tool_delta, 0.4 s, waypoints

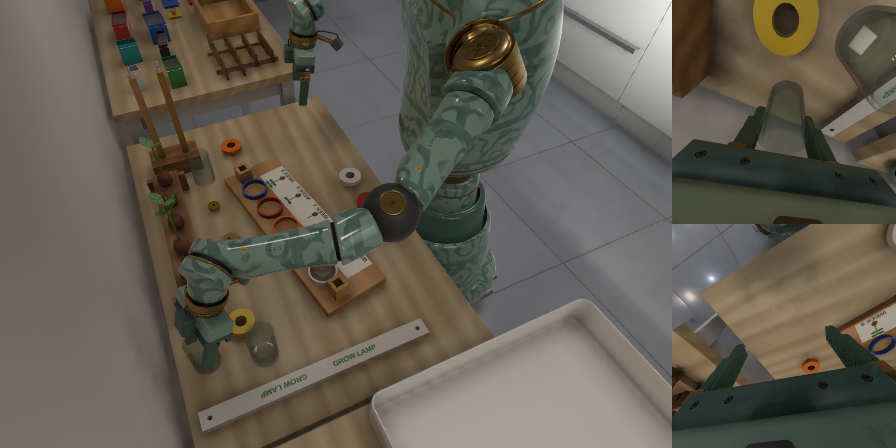R -102 680 1057, -13 99 -3, 20 -1 -98, 110. L -252 767 362, -26 94 -22, 63 0 -77, 51. Base. Camera 821, -1 76 65, 100 1 0

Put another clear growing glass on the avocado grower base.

R500500501501499500500 L499498486500500500490 B500500500
